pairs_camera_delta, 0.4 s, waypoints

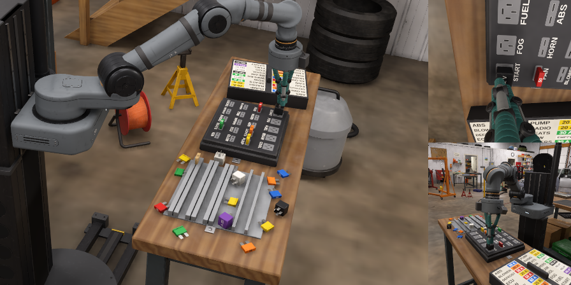R 217 -133 1761, 3 78 63, -86 34 -38, 2. Base. Camera 927, 11 -83 -55

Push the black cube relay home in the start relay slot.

position x=-1 y=+5 z=+4 rotation rx=+0.0 ry=+0.0 rz=+0.0 grip=-2 | base forward=+0 left=+0 turn_left=+0.0
